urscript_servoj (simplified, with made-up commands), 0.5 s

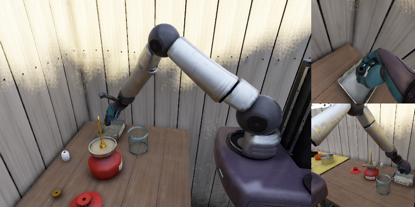R joints 23 59 -12 82 15 -3 37, 638 -346 912, 38 14 -91, 34 -94 0, 24, tips 15 27 124, 21 67 125, 4 66 125, -12 61 121, -28 64 109. Torso joints 769. Base. Camera 311 483 1457, 8 -88 -46, -100 -9 1
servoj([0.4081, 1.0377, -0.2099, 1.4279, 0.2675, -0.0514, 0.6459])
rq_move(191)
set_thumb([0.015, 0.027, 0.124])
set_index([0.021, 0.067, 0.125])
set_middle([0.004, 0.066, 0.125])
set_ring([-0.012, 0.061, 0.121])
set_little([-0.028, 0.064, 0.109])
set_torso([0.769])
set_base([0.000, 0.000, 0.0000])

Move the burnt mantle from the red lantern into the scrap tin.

servoj([0.4324, 1.0699, -0.1764, 1.4453, 0.2564, -0.1290, 0.6435])
rq_move(230)
set_thumb([0.016, 0.034, 0.123])
set_index([0.021, 0.062, 0.125])
set_ring([-0.012, 0.061, 0.122])
